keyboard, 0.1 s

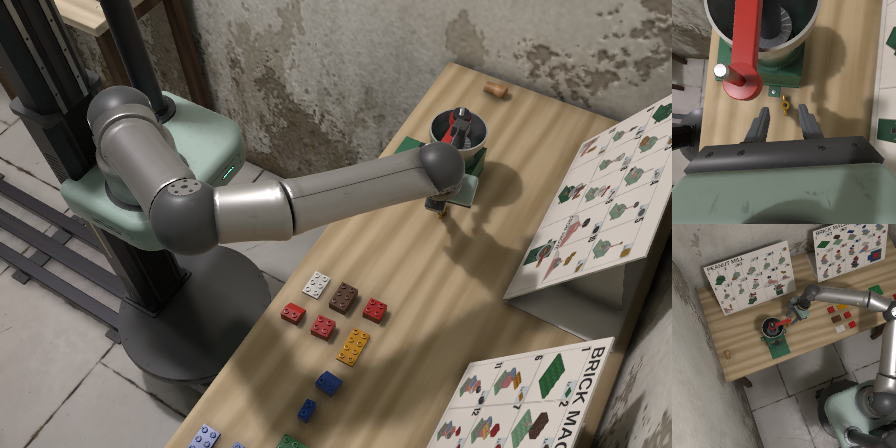R 167 906 703, 18 87 46, 93 0 -36, 41. Camera 1765, -2 82 58, 100 3 0

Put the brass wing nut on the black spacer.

> f2 w1
